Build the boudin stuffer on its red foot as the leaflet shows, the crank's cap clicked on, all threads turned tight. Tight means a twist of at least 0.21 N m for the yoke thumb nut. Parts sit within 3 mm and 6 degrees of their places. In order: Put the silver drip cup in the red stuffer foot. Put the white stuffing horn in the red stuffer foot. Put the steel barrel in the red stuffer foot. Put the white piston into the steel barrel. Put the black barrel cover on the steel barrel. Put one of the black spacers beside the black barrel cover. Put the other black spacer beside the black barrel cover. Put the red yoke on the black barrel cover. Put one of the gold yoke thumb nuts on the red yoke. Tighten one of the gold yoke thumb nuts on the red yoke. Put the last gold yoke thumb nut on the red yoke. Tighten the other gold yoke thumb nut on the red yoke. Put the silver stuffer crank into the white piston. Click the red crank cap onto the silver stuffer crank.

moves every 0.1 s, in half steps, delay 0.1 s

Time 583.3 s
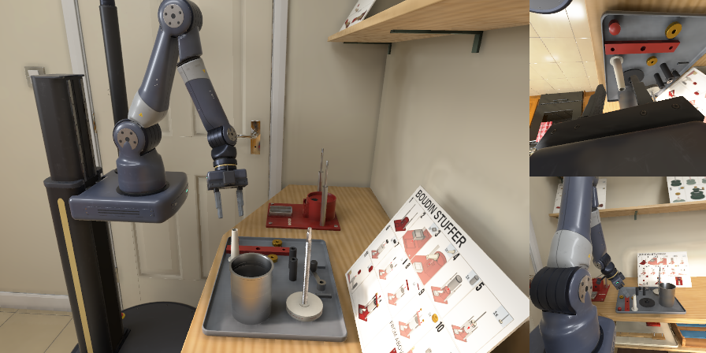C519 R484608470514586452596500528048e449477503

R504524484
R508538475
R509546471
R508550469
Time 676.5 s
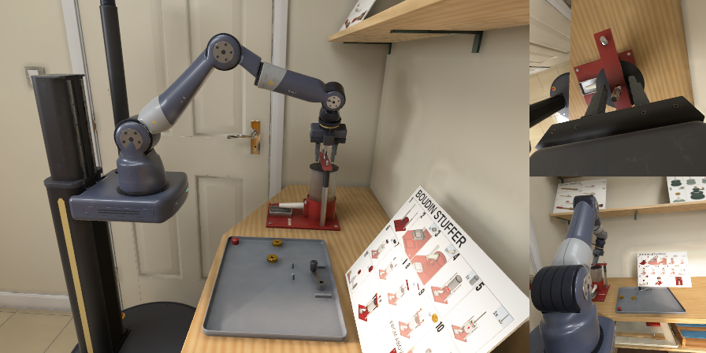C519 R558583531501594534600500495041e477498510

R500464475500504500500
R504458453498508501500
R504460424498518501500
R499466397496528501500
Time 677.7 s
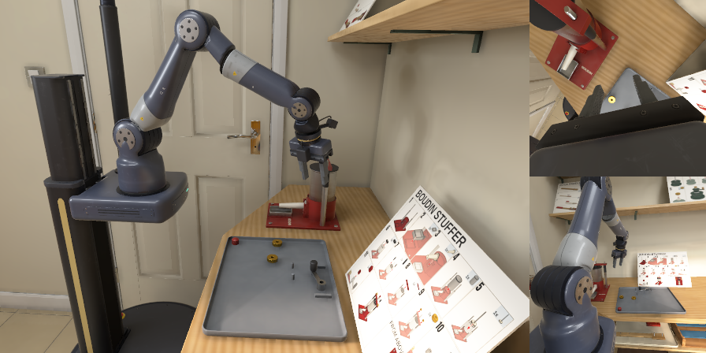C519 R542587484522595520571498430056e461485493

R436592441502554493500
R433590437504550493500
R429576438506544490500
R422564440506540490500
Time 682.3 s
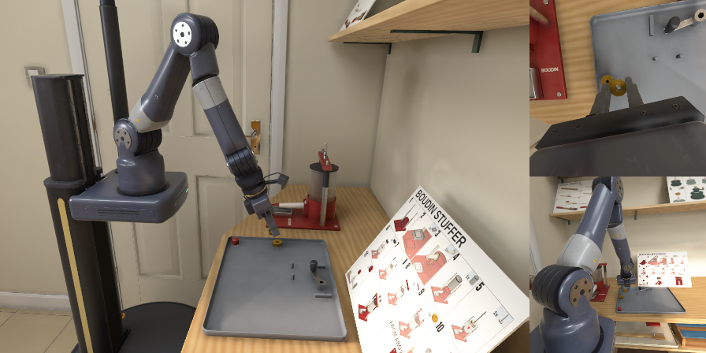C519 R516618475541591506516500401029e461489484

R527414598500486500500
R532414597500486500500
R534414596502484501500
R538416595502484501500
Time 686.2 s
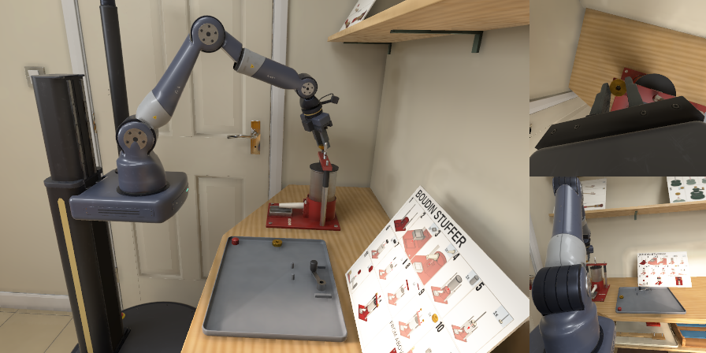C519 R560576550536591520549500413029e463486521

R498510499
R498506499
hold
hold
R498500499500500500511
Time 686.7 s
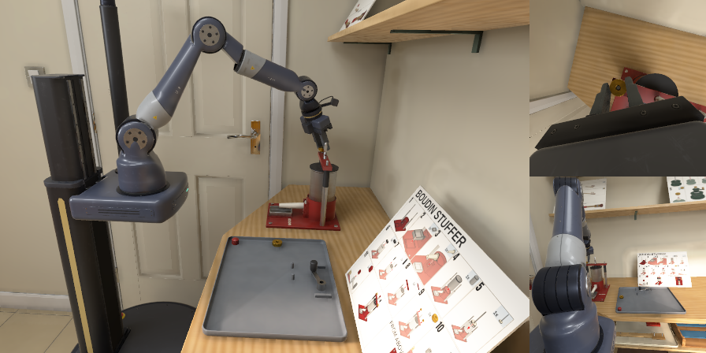C519 R560578550536591520549500413029e464487521

hold
hold
hold
R498498499498496501500
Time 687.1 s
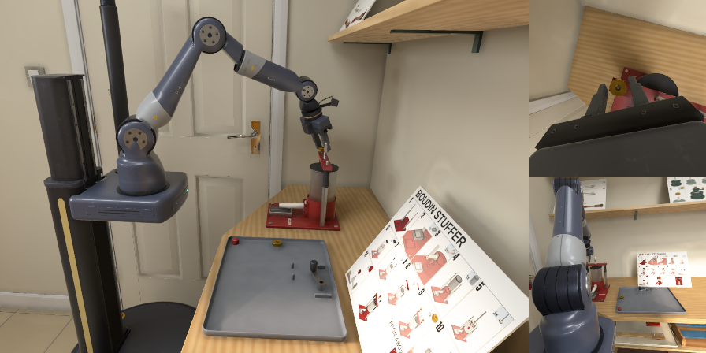C519 R560578550536591520549500413040e464487521

R498498499493490504500
R498498499488484509500
R498498499485478512500
R498498499481472513500
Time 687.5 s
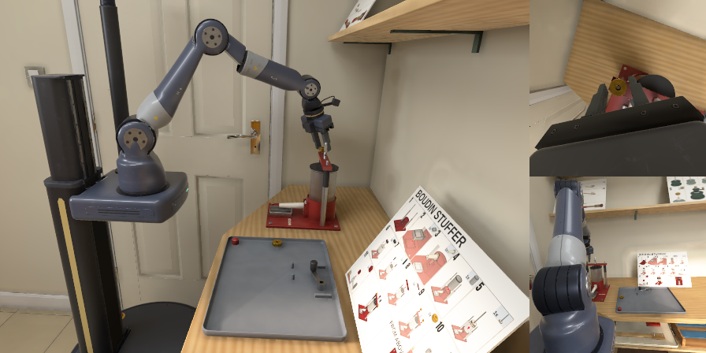C519 R560578550530594517557497418040e465488522

R496498499481470515500
R495500497484470517500
R497500497484470517500
R497502497486470516500
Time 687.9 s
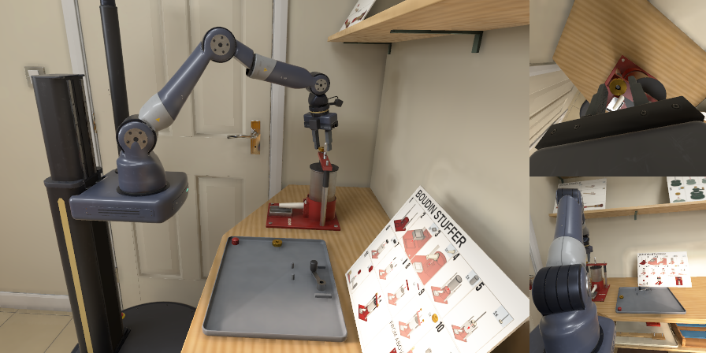C519 R559578549515598509574495433040e471493524

R495502497486470518500
R495502497488474516500
R498500499491480513500
R497498497494460508500
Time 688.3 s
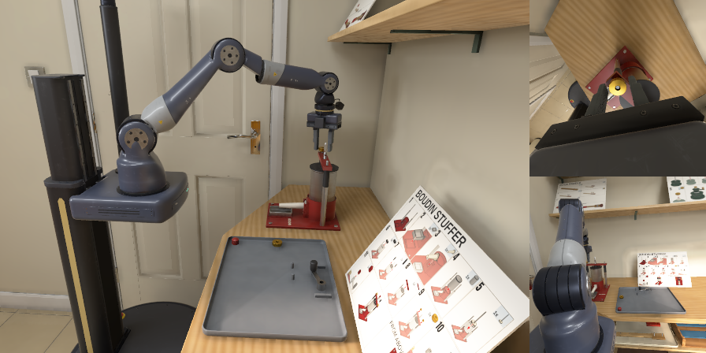C519 R559579549502600501587499450040e477500527

R498500499499422502500
R498498499500394500500
R498498499500386500500
R498498499500386500500
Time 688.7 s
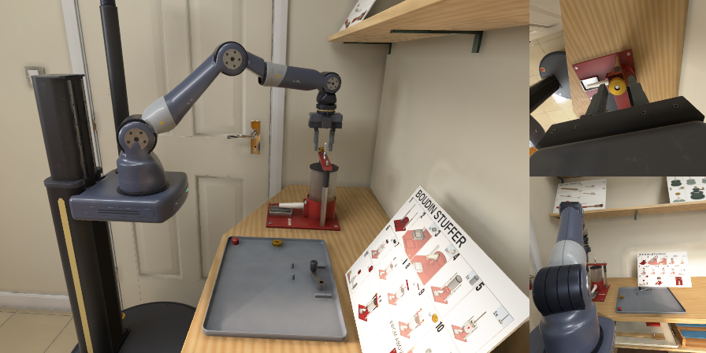C519 R559579549500600500600500509040e479502528

R498498499500384500500
R498498499500384500500
R498498499500384500500
R498498499500382500500
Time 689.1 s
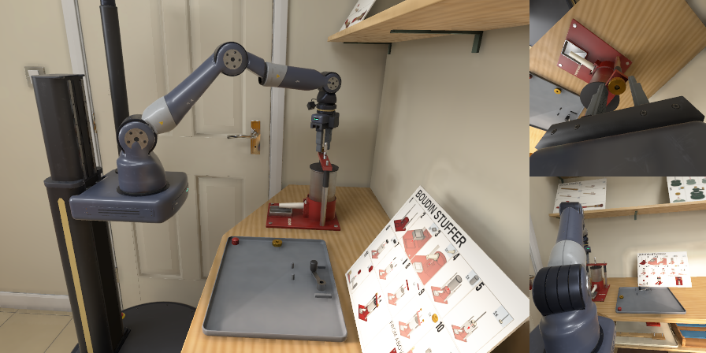C519 R559579549499600500567501574040e479503528

R498498499500384500500
R498498499500384500500
R498498499500382500500
R497498497500384500500
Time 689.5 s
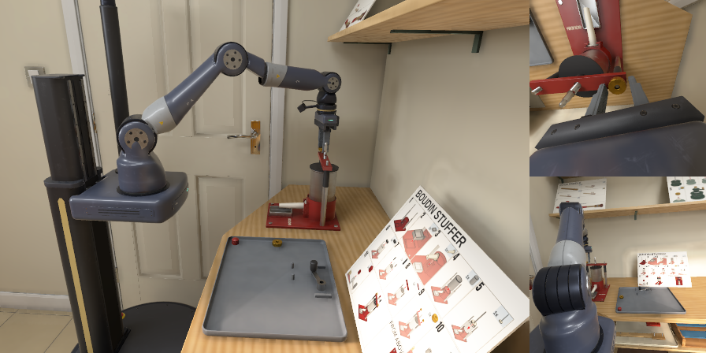C519 R559579549499600499475500597040e479503528

R497498497500386500500
R498498499500386500500
R498498499500384500500
R498498499500384500500
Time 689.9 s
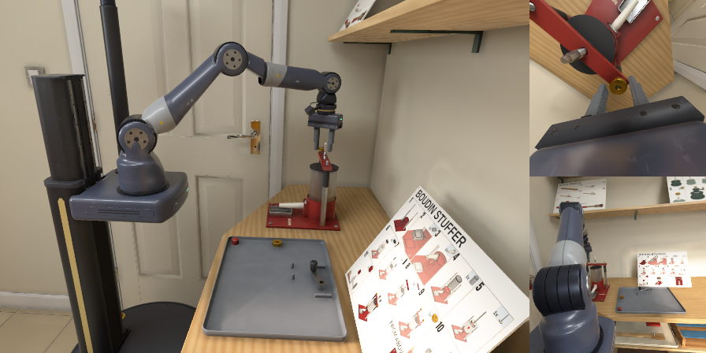C519 R559579549500600499410500544040e479503528

R498498499500384500500
R498498499500384500500
R498498499502384499500
R498498499502386499500
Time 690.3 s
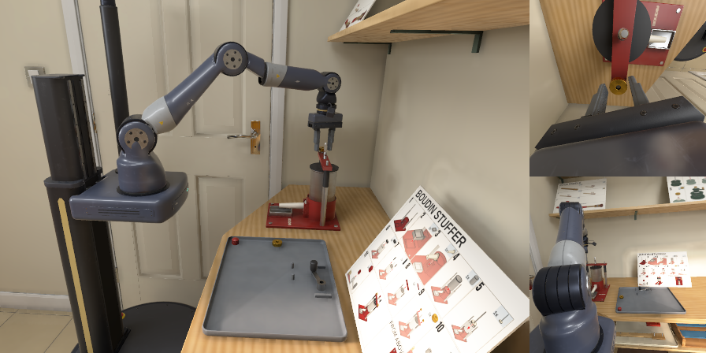C519 R559579549500600499409499459040e479503528

R498498499500384500500
R498498499500384500500
R498498499500384500500
R497498497499412498460
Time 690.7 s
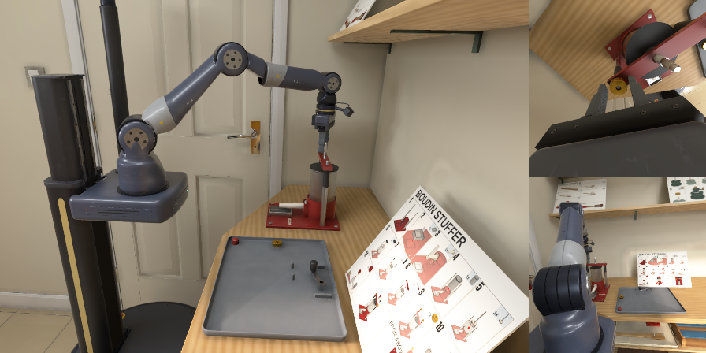C519 R559579549499600500472500404040e479503528

R498498499500456500500
hold
hold
hold
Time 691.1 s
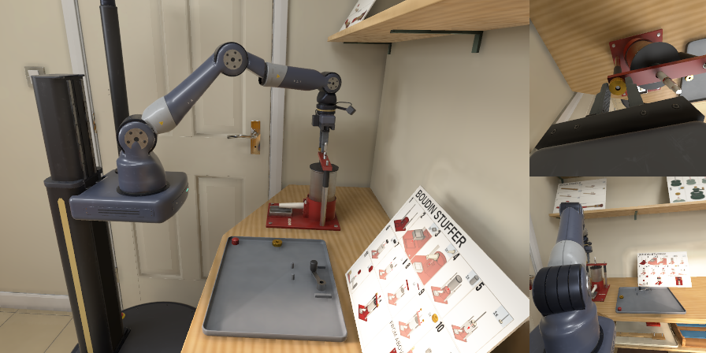C519 R559579549499600500502500400029e479503528

hold
R499498498501528498500
R499498498501574498500
R498498499500608500500
R498498499500618500500
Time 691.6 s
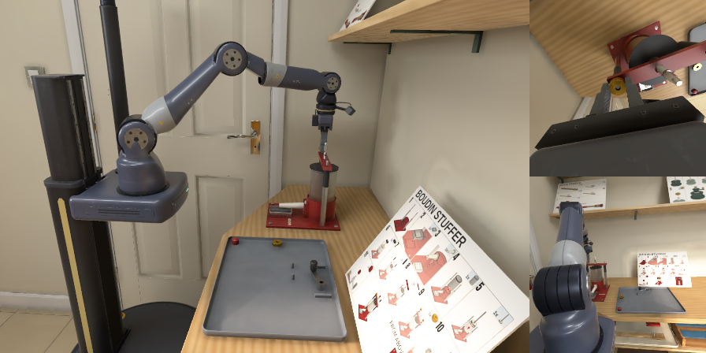C519 R559579549500600500476500403029e479502528

R498498499500620500500
R498498499500618500500
R500498500500620500500
R500498500500620500500
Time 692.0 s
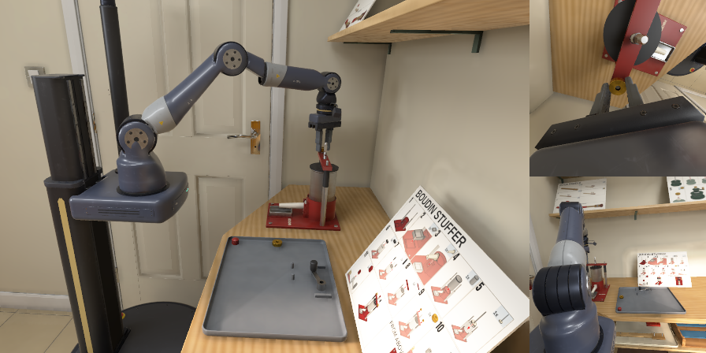C519 R559579549500600500410499457029e479502528

R500498500500622500500
R500498500500620500500
R500498500500620500500
R500498500500620500500
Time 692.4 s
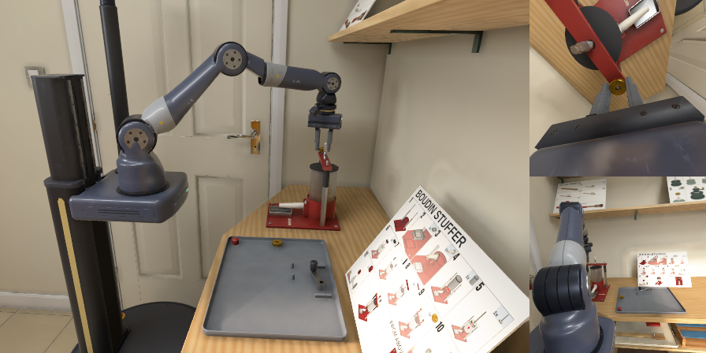C519 R559579549499600500410499543029e479503528

R500498500500618500500
R500498500500616500500
R500498500500620500500
R500498500500620500500
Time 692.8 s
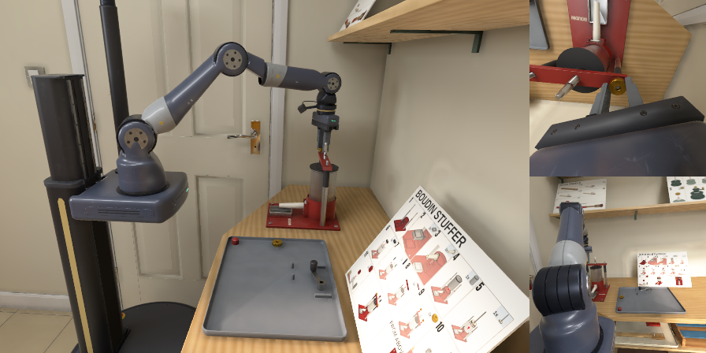C519 R558579549499600500477500597029e479503528

R499498498499620498500
R499498498499620498500
R499498498500618500500
R499498498500618500500
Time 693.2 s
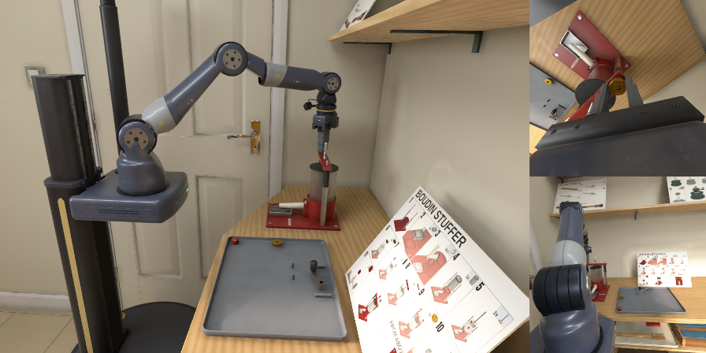C519 R558579549499600500562500579029e479503528

R499498498500592500500
R499498498500544500500
hold
hold
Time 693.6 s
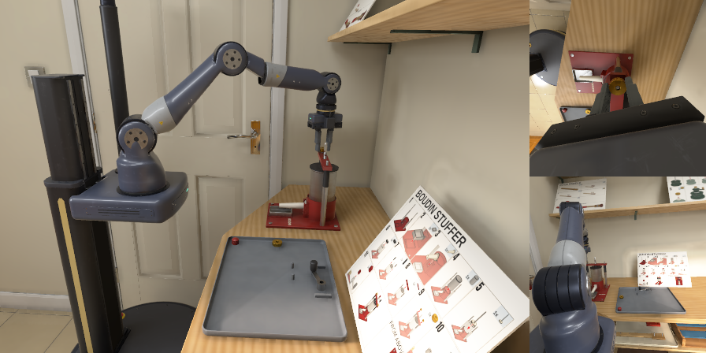C519 R559579549499600501596500527029e479502528

R499498498498550501500
R499498498498598501500
R499498498500616500500
R499498498500618500500
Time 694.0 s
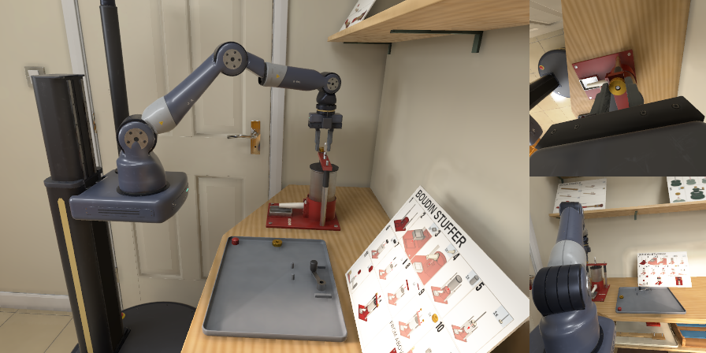C519 R559579549499600500600501491029e479503528

R499498498500620500500
R499498498500614500500
R499498498500570500500
hold
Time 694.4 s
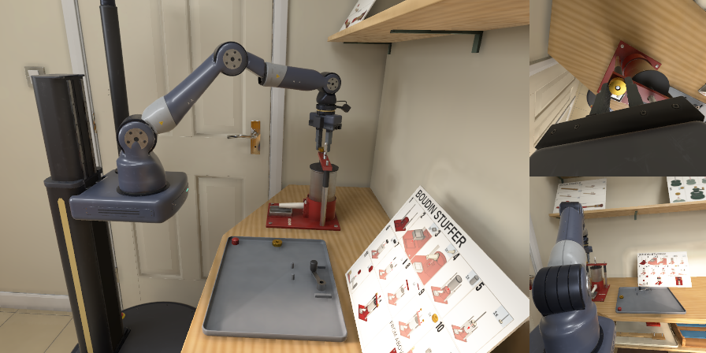C519 R559579549500600500557500418029e479503528

R499498498500504500500
hold
hold
R499498498500498500510
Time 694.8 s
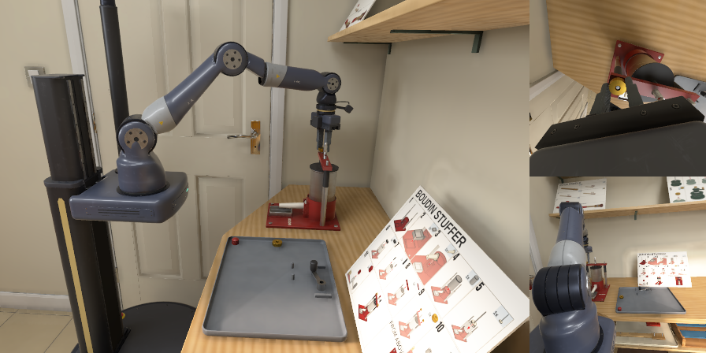C519 R559579549499600500547500412029e479503528

R499498498500498500509
hold
hold
R496498499500492500500
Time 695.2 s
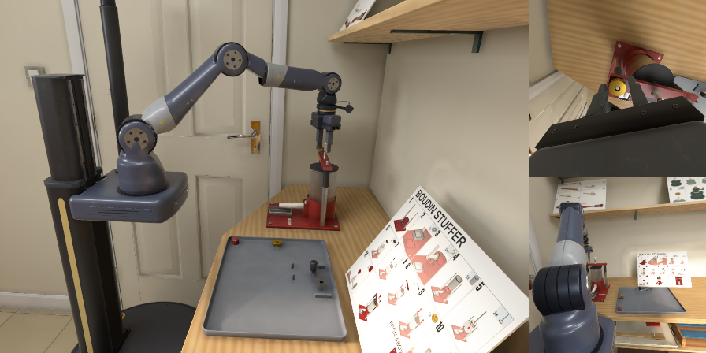C519 R559579549499600500548500412038e479503528

R496498499500450500500
R498498499502406499500
R498498499502386499500
R497498497500382500500
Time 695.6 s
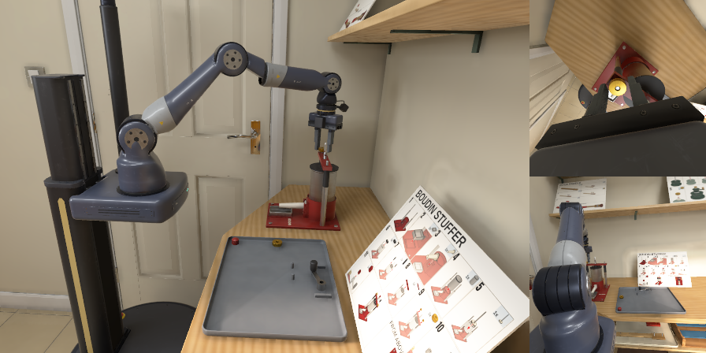C519 R559580549499600500582501443038e479503528

R498498499500378500500
R498498499502380499500
R498498499502382499500
R497498497499380498500
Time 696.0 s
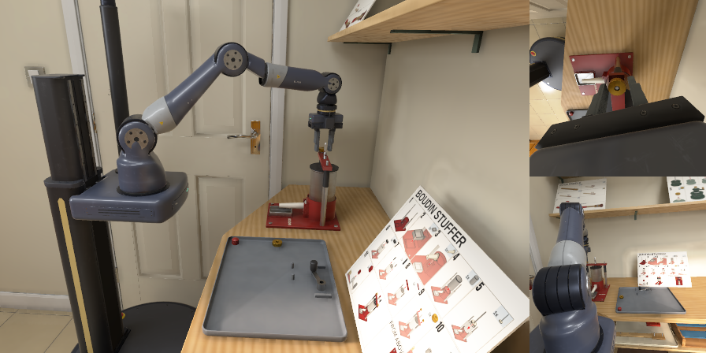C519 R559580549499600500596501529038e479503528

R498498499499380498500
R498498499500380500500
R498498499500382500500
R498498499500382500500
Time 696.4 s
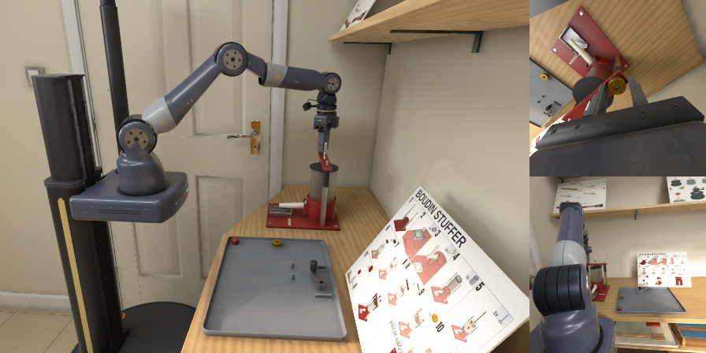C519 R559580549499600500536500593038e479503528

R498496499500382500500
R498498499500380500500
R498498499500380500500
R498498499500380500500
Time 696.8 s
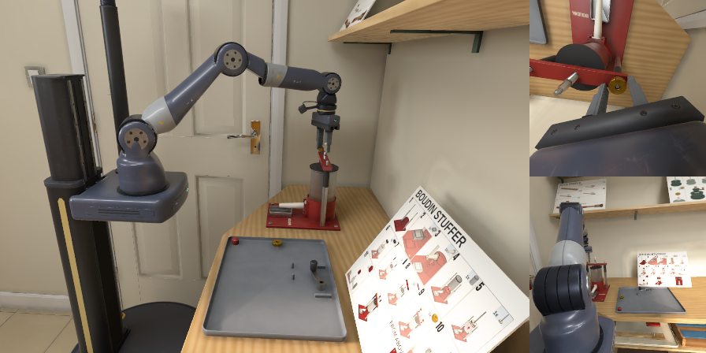C519 R559580549499600500450500587038e479503528

R497498497500380500500
R497498497500380500500
R498498499500380500500
R498498499502380499500
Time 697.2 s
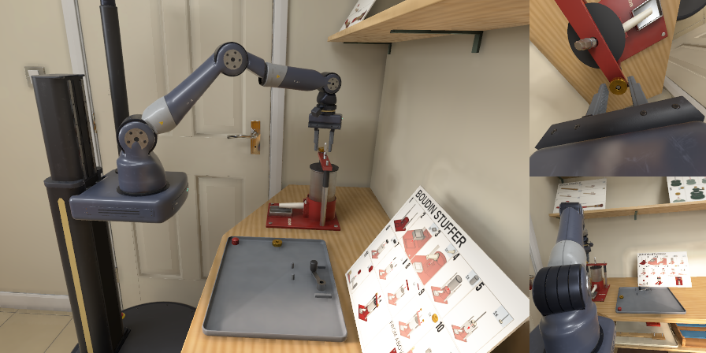C519 R559579549499600499401499515038e479503528

R498498499502380499500
R498498499500382500500
R498498499499382498500
R498498499500378500500
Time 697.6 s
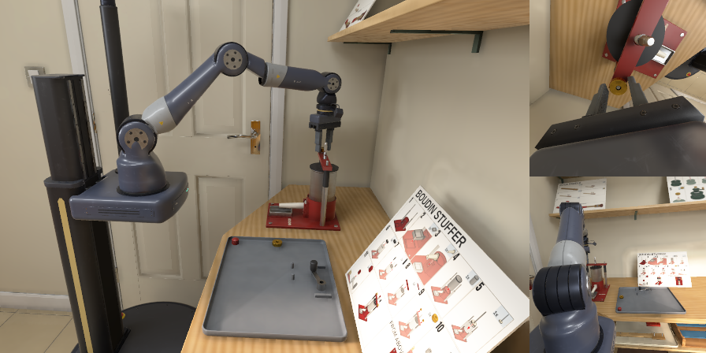C519 R559580549499600500426499433038e479503528

R498496499500380500500
R498498499502390499462
R498498499502432499500
R497498497500474500500
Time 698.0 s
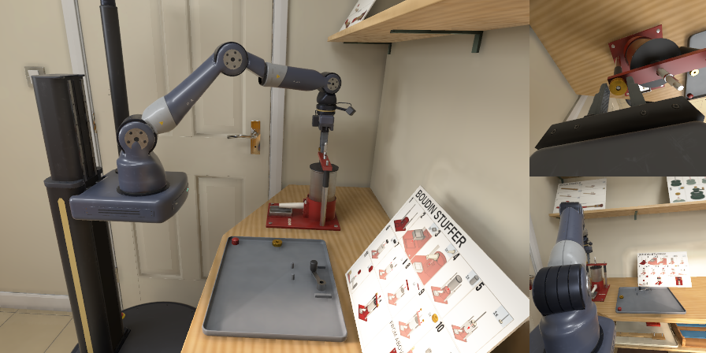C519 R559580549499600500500500400030e479503528

hold
R498498499499508498500
R498498499499550498500
R498498499500596500500
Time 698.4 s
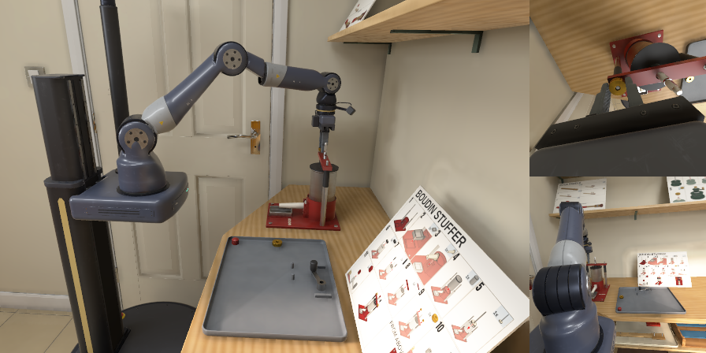C519 R559580549500600500498500400029e479502528

R498498499500616500500
R498498499500620500500
R498498499500618500500
R498498499500620500500
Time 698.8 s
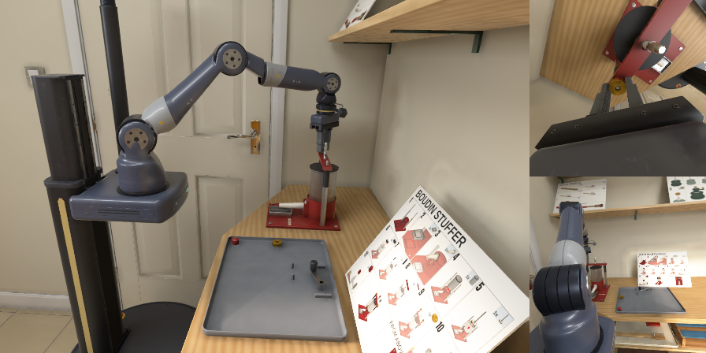C519 R559580549500600500424500436029e478502528

R498498501500620500500
R500498500500620500500
R500498500500618500500
R500498500500618500500
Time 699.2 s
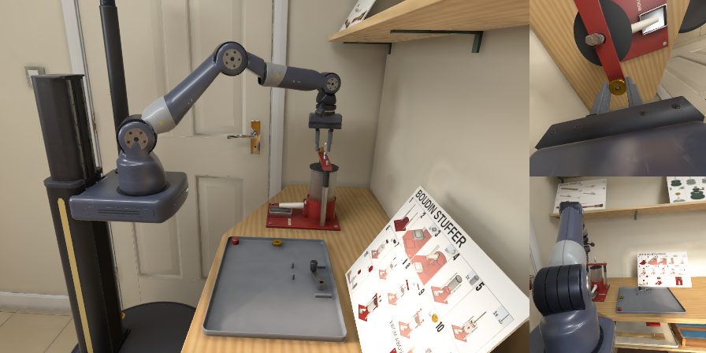C519 R559580549500600499402500520029e479503528

R500498500500622500500
R500498500502618499500
R500498500502618499500
R500498500500620500500
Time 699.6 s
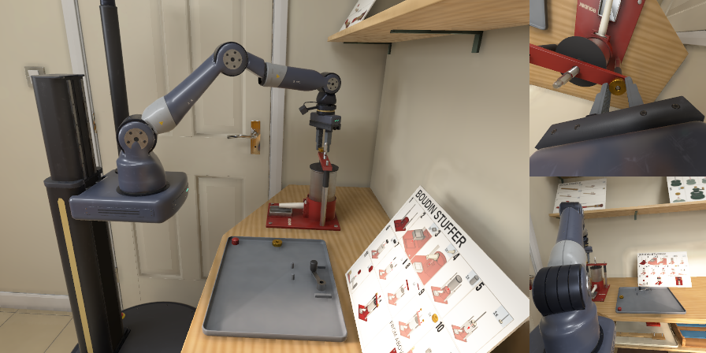C519 R558580549499600499454500589029e479503528

R500498500500620500500
R500498500500618500500
R499498498499618498500
R501498498499618498500
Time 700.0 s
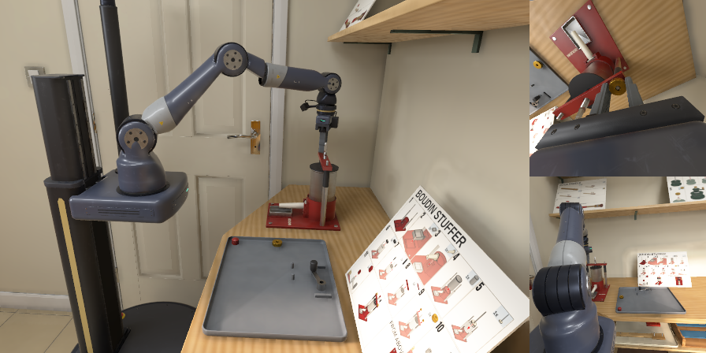C519 R558580549499600500542501591029e479503528

R501498498500620500500
R499498498500622500500
R499498498500618500500
R499498498500622500500
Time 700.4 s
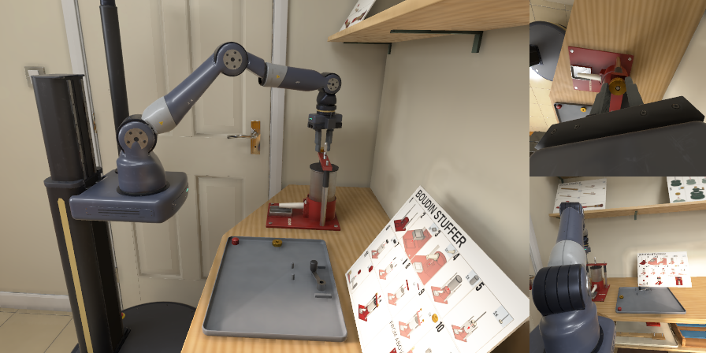C519 R559580549499600501597501525029e479503528

R499498498498620501500
R499498498498620501500
R499498498500620500500
R499498498500612500500
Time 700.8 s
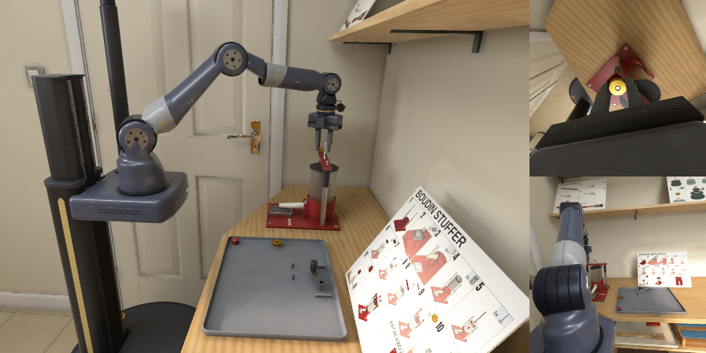C519 R559580549499600500580501440029e479503528

R499498498500572500500
R499498498500526500500
hold
hold
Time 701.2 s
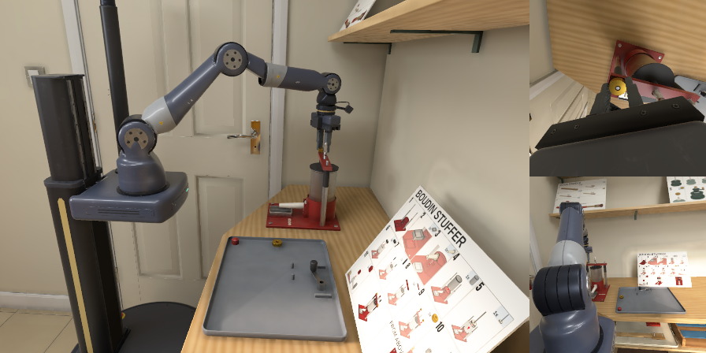C519 R559580549499600500547500412029e479503528

R499498498500498500510
R499498498500498500509
hold
hold
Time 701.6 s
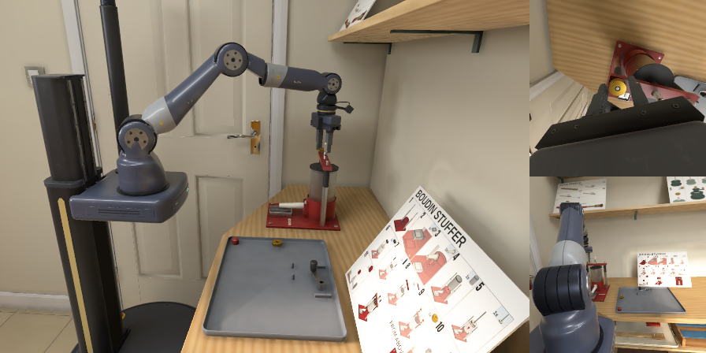C519 R559580549499600500548500412039e479503528

R496498499499492498500
R496498499499450498500
R498498499502406499500
R498498499502386499500
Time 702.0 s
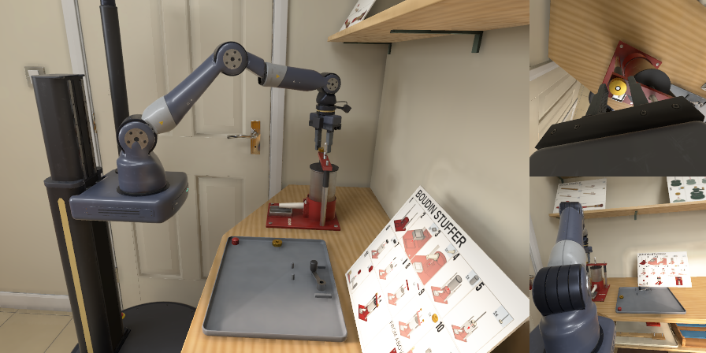C519 R559580549500600500568500427038e479502528

R497498497500380500500
R498496499500380500500
R498498499500378500500
R498498499500380500500
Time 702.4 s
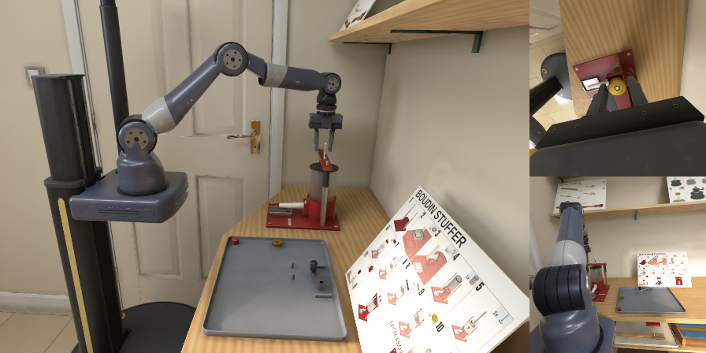C519 R559580549499600500600501508038e479503528

R498498499500382500500
R498498499500382500500
R497498497502380499500
R498498499502380499500
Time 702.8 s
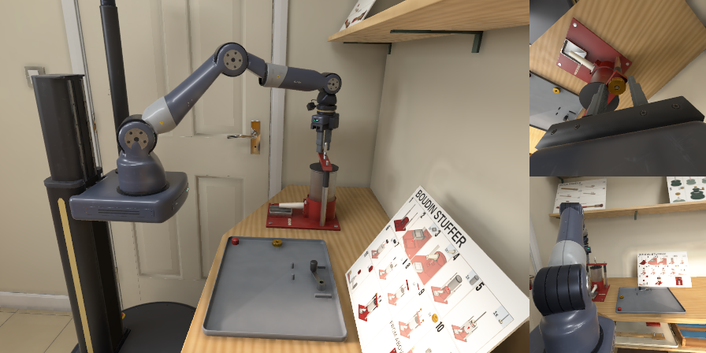C519 R559580549499600500557501582038e479503528

R498498499500380500500
R498498499500382500500
R498498499500382500500
R497498497500380500500
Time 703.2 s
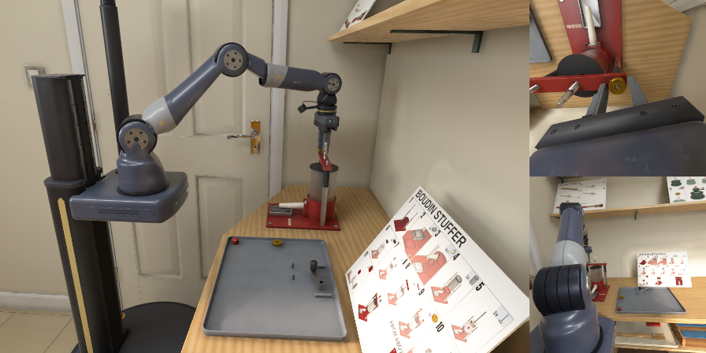C519 R559580549499600500471500596038e479503528

R498498499500378500500
R498498499502378499500
R498498499502380499500
R497498497499382498500
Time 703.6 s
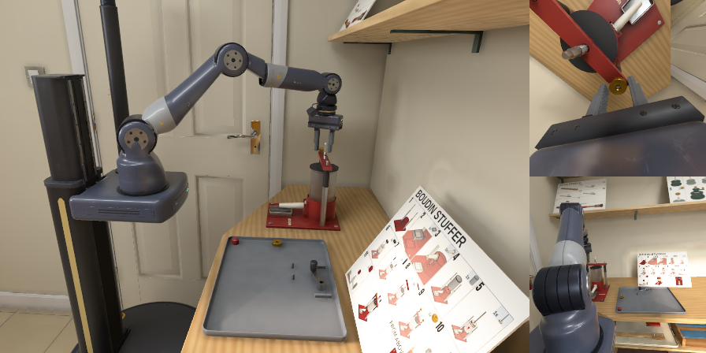C519 R559580549499600500407499536038e479503528

R498498499499382498500
R498498499500380500500
R498498499500382500500
R498498499502380499500
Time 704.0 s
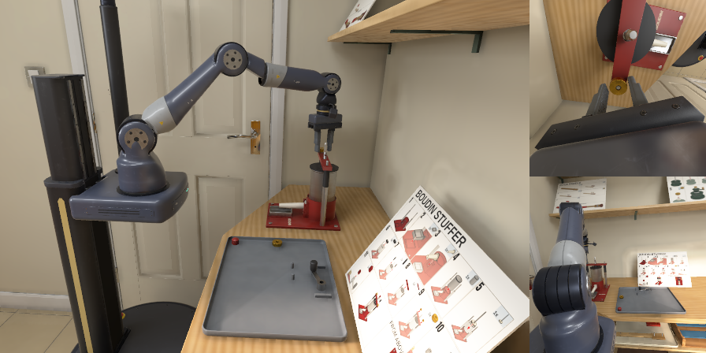C519 R559580549499600499413499450038e479503528

R498496499502382499500
R498498499500380500500
R498498499500388500462
R498498499500430500500
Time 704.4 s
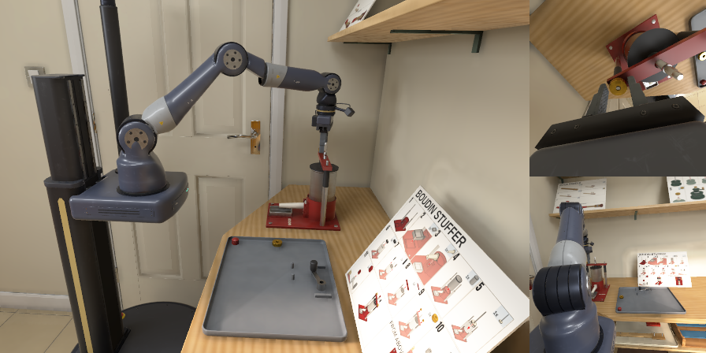C519 R559580549499600500484500401038e479503528

R497498497499474498500
R498498499
R498498499500508500500
R498498499500550500500
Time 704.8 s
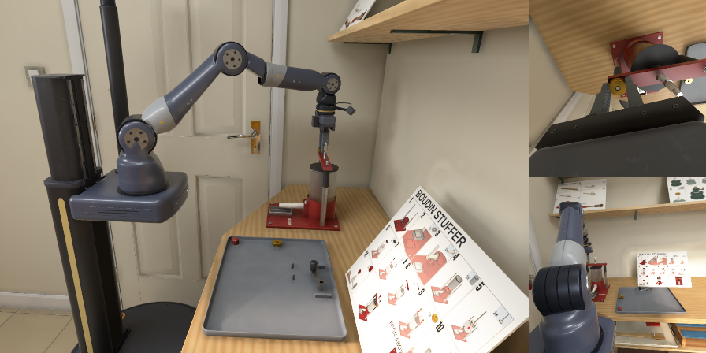C519 R559580549500600500504500400029e479503528

R498498499500596500500
R498498499500616500500
R498498499500618500500
R498498499500618500500
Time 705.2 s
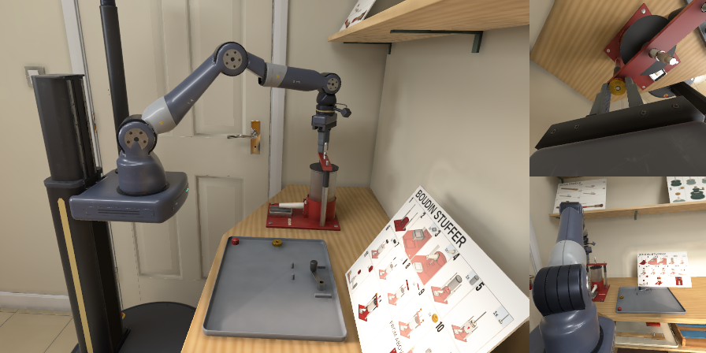C519 R559580549500600500440499420029e479503528

R498498501500620500500
R498498501500620500500
R498498501500622500500
R500498500500620500500
